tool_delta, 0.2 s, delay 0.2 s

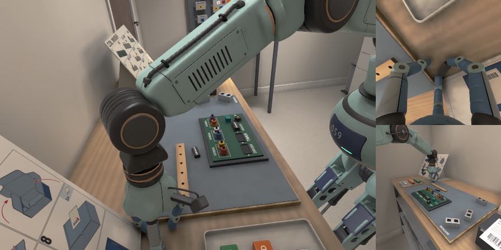R -91 402 273, 0 100 0, -81 0 -59, 40, tips 0 -26 147, 25 14 147, -26 15 147. Base. Camera 417, -5 52 85, 100 9 0

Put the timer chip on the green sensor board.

R500500502500500500477t500510496i487492494m513492494 B500500500
